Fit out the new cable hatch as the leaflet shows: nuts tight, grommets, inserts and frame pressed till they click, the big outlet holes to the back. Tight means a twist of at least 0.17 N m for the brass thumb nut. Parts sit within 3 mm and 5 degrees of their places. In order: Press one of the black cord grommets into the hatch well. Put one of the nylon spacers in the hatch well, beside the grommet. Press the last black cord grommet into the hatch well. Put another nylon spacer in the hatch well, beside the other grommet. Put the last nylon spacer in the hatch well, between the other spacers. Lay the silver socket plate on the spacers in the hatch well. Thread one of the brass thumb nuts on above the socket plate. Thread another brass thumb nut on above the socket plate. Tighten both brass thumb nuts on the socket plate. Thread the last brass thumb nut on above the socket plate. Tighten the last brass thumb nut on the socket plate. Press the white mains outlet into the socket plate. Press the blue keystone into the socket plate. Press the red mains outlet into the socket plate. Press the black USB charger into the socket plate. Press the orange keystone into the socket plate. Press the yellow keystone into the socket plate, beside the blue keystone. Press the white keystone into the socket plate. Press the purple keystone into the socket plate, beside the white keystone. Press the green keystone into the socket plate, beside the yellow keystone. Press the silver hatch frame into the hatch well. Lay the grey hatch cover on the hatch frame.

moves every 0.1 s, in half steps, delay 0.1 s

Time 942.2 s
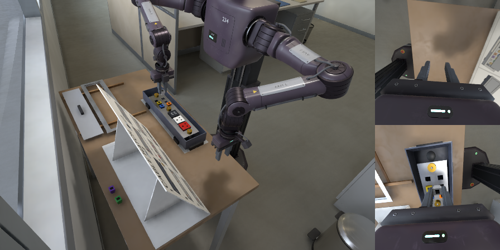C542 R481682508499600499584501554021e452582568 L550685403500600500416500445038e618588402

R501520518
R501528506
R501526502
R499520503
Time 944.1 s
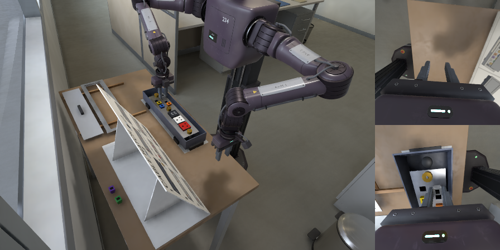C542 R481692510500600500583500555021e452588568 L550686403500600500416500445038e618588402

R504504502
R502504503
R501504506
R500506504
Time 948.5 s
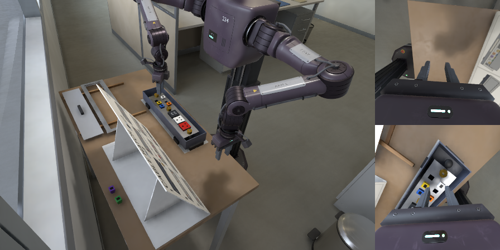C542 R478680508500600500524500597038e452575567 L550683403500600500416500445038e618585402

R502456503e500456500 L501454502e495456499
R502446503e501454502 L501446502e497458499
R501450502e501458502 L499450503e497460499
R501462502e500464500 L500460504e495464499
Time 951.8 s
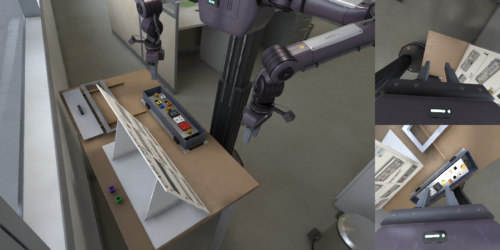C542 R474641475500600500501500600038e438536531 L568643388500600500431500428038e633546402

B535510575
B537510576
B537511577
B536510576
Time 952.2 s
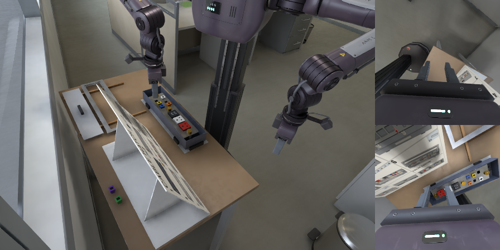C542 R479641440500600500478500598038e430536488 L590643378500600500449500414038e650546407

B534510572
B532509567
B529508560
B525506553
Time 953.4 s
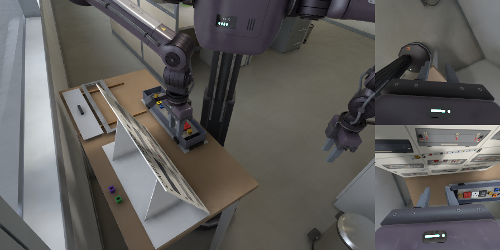C542 R501641393500600500445500584038e440536415 L627643374500600500483500401038e675546423

hold
R492492495
R481480492
R465464488
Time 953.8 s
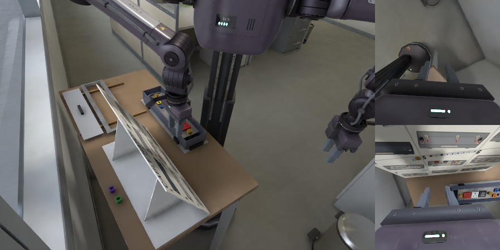C542 R500639391500600500445500583038e439534416 L628643373500600500483500401038e675546423

R451448481
R435434469
R423426462
R414430458
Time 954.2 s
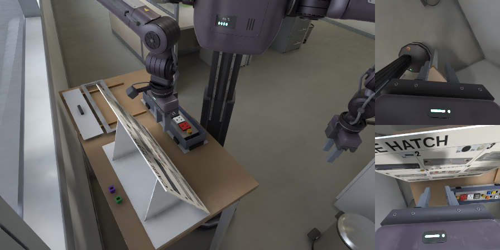C542 R489627386500600500445500583038e434530424 L627643374500600500483500401038e675546423

R406440456e483478541
R400452458e487482533
R395466458e489492525
R394484459e494500513
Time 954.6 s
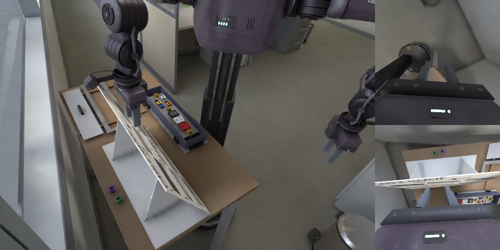C542 R468615376500600500445500583038e429525434 L627643374500600500483500401038e675546423

R397502461e498504501
R414528470
R438554479
R462580488
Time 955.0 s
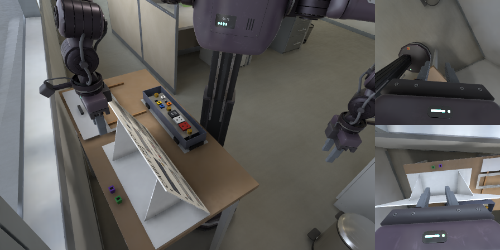C542 R447618368501600500445500584038e427527436 L627643374500600500483500401038e675546423

R481598495
R492600502e503552475
R500592504e502558480
R501588506e505552481
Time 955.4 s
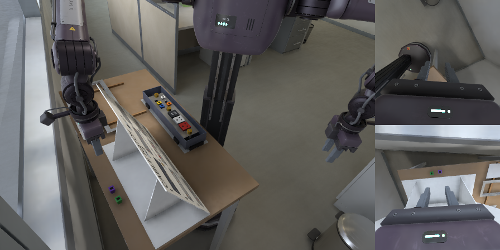C542 R443639366500600501445499583038e428535432 L627643374500600500483500401038e675546423

R501586506e510546478 L499498503
R503584505
R503584505
R500580504
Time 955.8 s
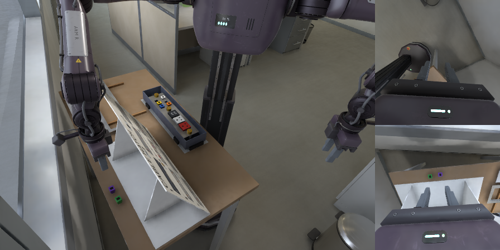C542 R443658367500600500445500584038e429546428 L627643374500600500483500401038e675546423

R500572504
R500552504
R500532504500498500500
R499514503
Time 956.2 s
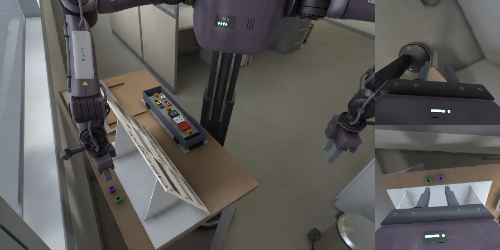C542 R443673367500600501444500583038e433555423 L627643374500600500483500401038e675546423

hold
hold
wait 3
Re499516505
Re496530512
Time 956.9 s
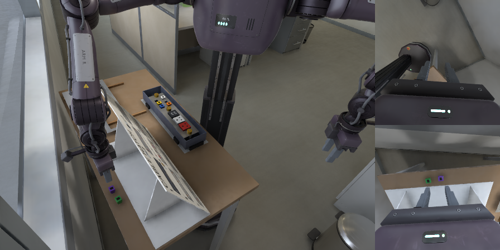C542 R443674367500600500444500583038e432556424 L627643374500600500483500401038e675546423

Re497530514
Re498528513
Re500528512
Re502528511
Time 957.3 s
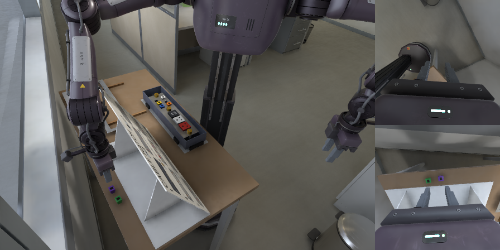C542 R443674367500600500444500583038e431561427 L627643374500600500483500401038e675546423

Re502524508
hold
hold
hold
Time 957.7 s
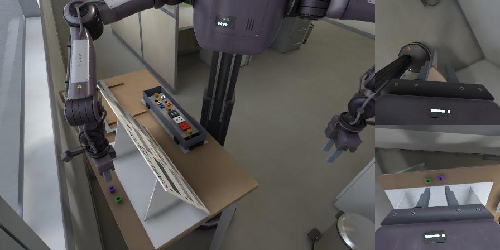C542 R443674367500600501444500583038e431565430 L627643374500600500483500401038e675546423

hold
R500510504
R500524507
R500546512498498501500
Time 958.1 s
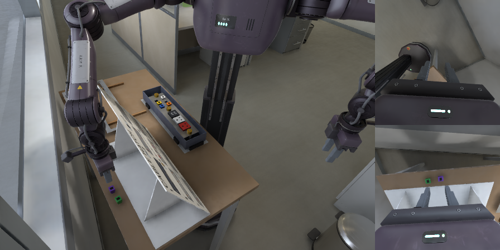C542 R443675368500600501444500583038e431566429 L627643374500600500483500401038e675546423

R498564513
R498576515500498500500
R498578513
R499566510498498501500
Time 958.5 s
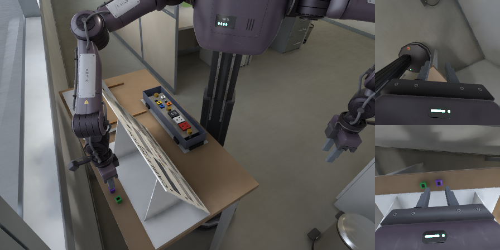C542 R443690370500600501443499582038e435572428 L627643374500600500483500401038e675546423

R499552505
R499538503
R501524502
R501512502
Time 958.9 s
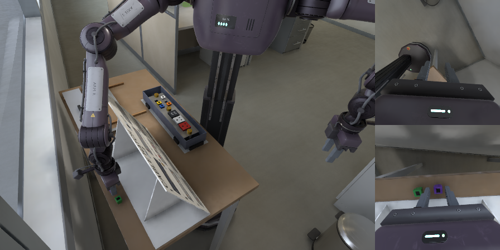C542 R443702371499600500443500582038e441580425 L627643374500600500483500401038e675546423

hold
hold
hold
R499498503499500498462
hold
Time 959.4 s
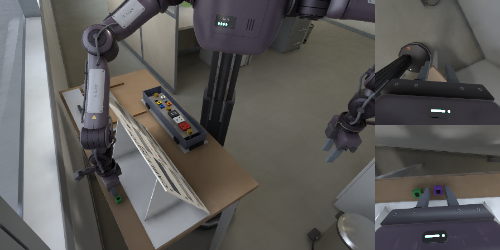C542 R443703371500600500443500582038e441581425 L627643374500600500483500401038e675546423

R500498504500500500500
hold
hold
hold
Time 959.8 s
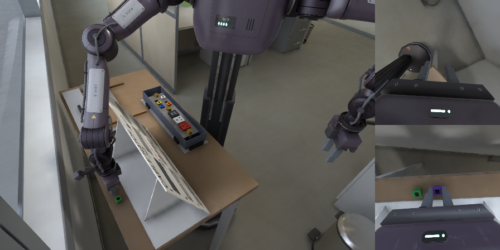C542 R443702371500600500443500582021e441581425 L627643374500600500483500401038e675546423

R498492501
R498480501
R498460501500502500500
R498436504500506500500
R489424513500516500500
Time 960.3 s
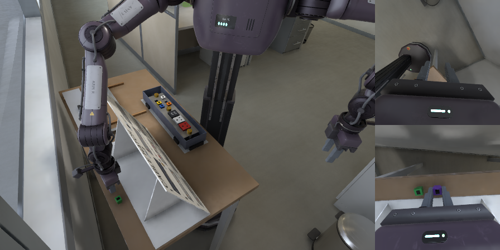C542 R443698370500600499443500582021e438578426 L627643374500600500483500401038e675546423

R480422529502526499500
R467438550502534499500
R451462574500542500500
R439482593499550498500
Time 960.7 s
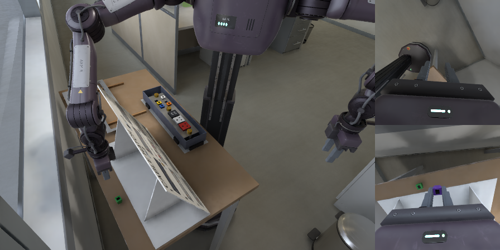C542 R438682376499600500459500591021e428569436 L627643374500600500483500401038e675546423

R430494608501556497500
R425498613500560500500
R426500614500560500500
R430500617500560500500
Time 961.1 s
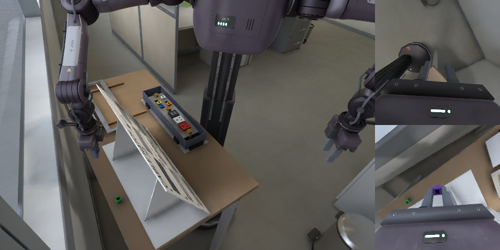C542 R423680399500600500500500600021e420563456 L627643374500600500483500401038e675546423

R434500619500560500500
R446500624500560500500
R466500630500558500500
R491500632500558500500
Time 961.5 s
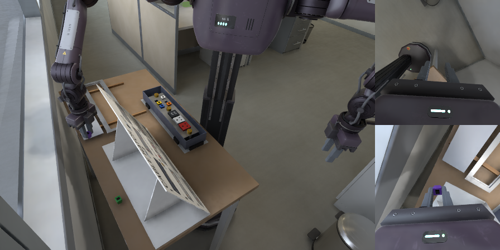C542 R409680425500600500545500589021e418554473 L627643374500600500483500401038e674546423

R513502634500558500500
R536502630499550498500e509454546
R555502623499534498500e511462542
R573502613500520500500
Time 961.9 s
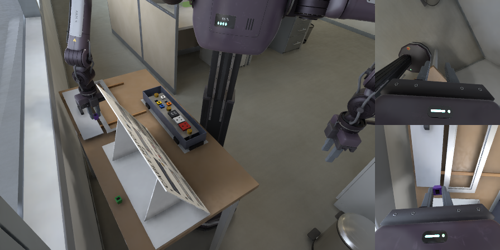C542 R410681454500600500578500563021e420543484 L627643374500600500483500401038e674546422

R586502607
R596502597
R605502586
R614502576
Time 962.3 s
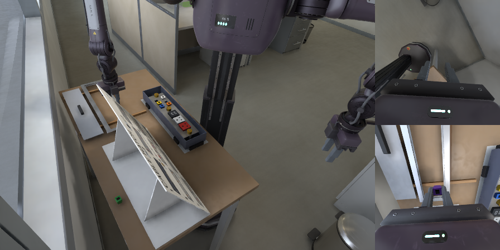C542 R428682477500600500583500555021e421537489 L627643374500600500483500401038e674546422

R619500566
R623500557
R626500550
R623502545e500592477
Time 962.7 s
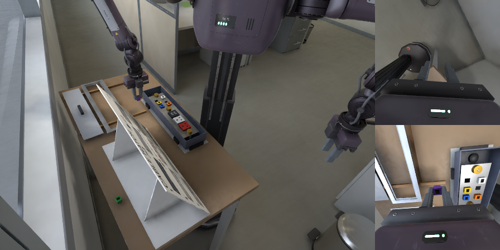C542 R455682492500600500583500556021e420545484 L627643374500600500483500401038e674546422

R617502544e514604492
R613510544
R582520532
R545528517
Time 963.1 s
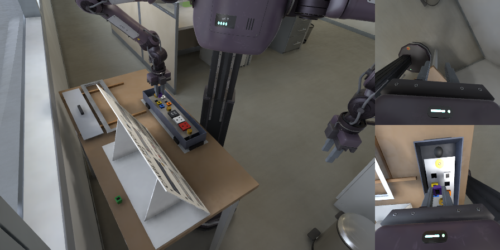C542 R480683501500600500583500555021e422566481 L627643374500600500483500401038e674545422

R519528508
R503522501
hold
hold
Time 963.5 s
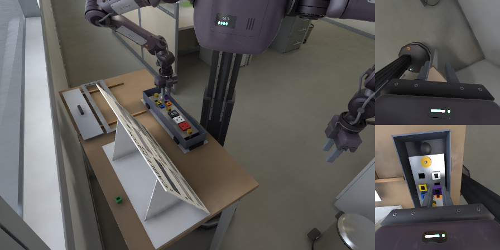C542 R486689503500600500583500556021e425576481 L627643374500600500483500401038e674545422

R499500503
hold
hold
hold
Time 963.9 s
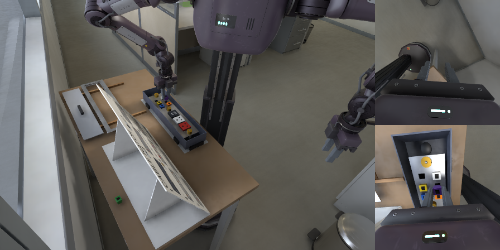C542 R485689503500600500583500556021e425576481 L627643374500600500483500401038e674546422

hold
hold
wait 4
R501508502
R501516502
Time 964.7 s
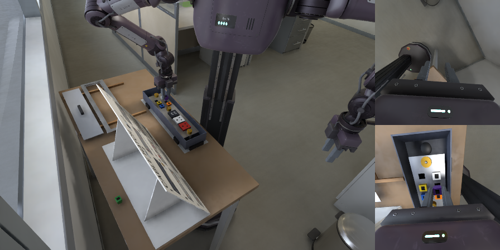C542 R486690503500600500583500556021e426576481 L627643374500600500483500401038e674545422

R499518503
R498514504
R499508503
R499504503
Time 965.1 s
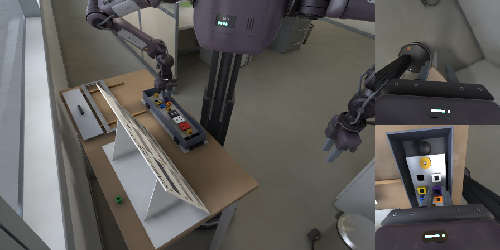C542 R485692503500600500583500556021e426578481 L627643374500600500483500401038e674545422

R498502501
R500504500
R503504501
R502504503
R502504503
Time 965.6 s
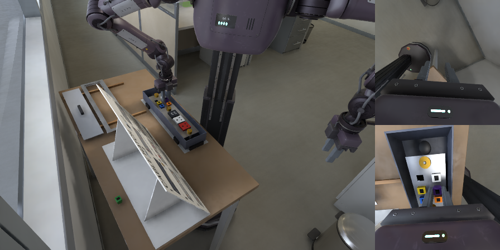C542 R486693503500600500583500556021e427578481 L627643374500600500483500401038e674546422

R500504504
R500506504
R499508503
R499508503
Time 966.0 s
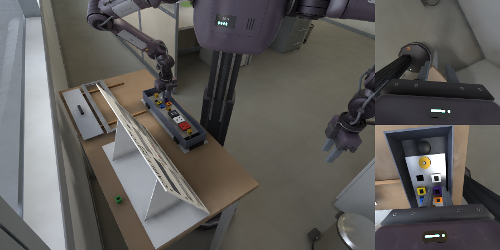C542 R486693503500600500583500556021e427579481 L627643374500600500483500401038e674545422

hold
hold
R499510503
R499514503
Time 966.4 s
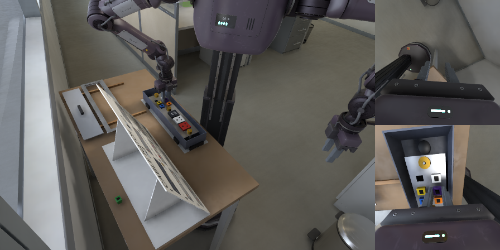C542 R486694503500600500583500555021e427579481 L627643374500600500483500401038e674545422

R499518503500500500500
R499520503
hold
R499516503
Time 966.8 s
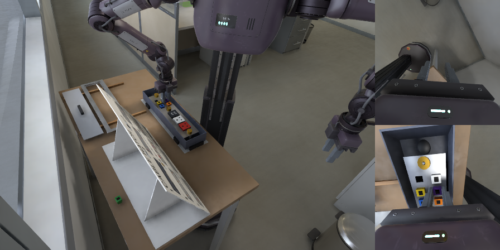C542 R486695503500600500583500555021e427580481 L627643374500600500483500401038e674545422

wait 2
R499512503
R499508503
R501502502
R501498502
R501496502
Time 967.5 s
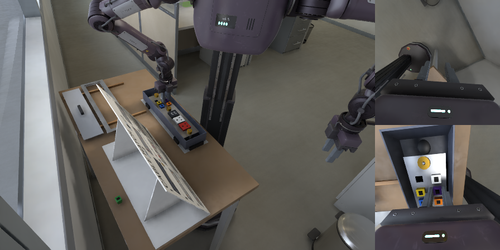C542 R486695503500600500583500555021e427580481 L627643374500600500483500401038e674546422

hold
hold
R501496502500500500517
hold
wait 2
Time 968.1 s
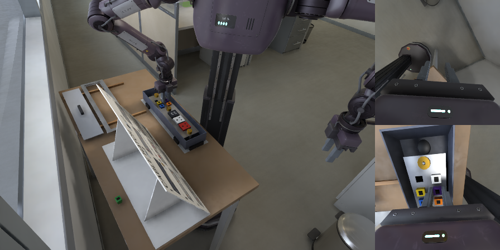C542 R486695503500600500583500555021e427580481 L627643374500600500483500401038e674546422

hold
hold
hold
hold
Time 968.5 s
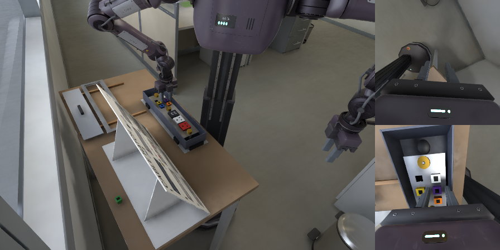C542 R486695503500600500583500555038e427579481 L627643374500600500483500401038e674545422

R499494503
R499484503
R497466502
R493448500
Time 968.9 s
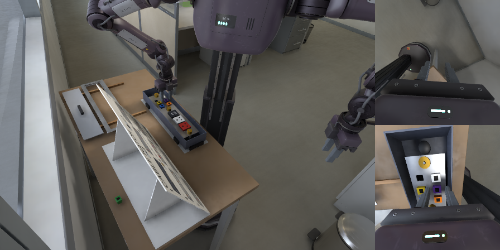C542 R486692503500600500583500555038e427578481 L627643374500600500483500401038e674545422

R477448493
R453462484
R425478473
R399492465
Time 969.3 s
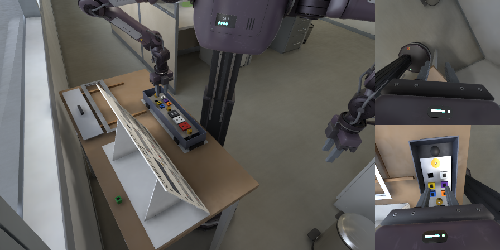C542 R478682501500600500583500556038e422566482 L627643374500600500483500401038e674545422

R382498459
R374498457
R373498453
R376500446
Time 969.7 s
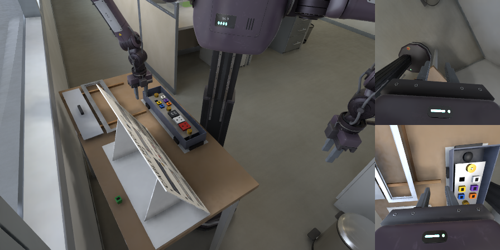C542 R452681491500600500583500556038e419545482 L627643374500600500483500401038e674545422

R383500437e507466515
R388498427
R396498416
R407498407500496500500
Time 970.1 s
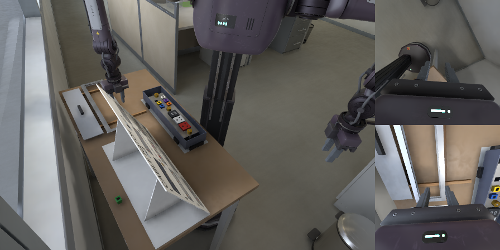C542 R426681475500600500583500556038e420537485 L627643374500600500483500401038e674546422

R420500394500486500500
R433500384501468502500
R452500377501454502500
R472498372500448500500
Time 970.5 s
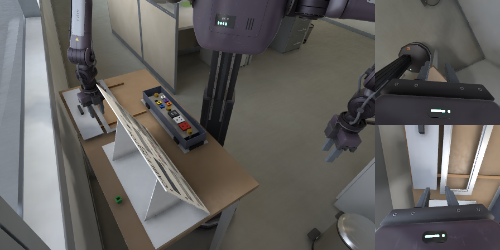C542 R409681451500600500572500569038e419542482 L627643374500600500483500401038e674546422

R496498369500444500500
R519498369498444501500
R541500375498444501500
R559498381501444502500
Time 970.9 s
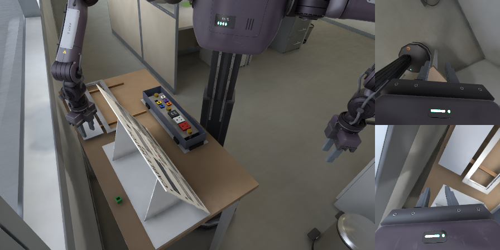C542 R409681421501600499538500593038e419555473 L627643374500600500483500401038e674546422

R571498385501444502500e512550427
R575498387498444501500
R575500387498444501500
R578504390500444500500
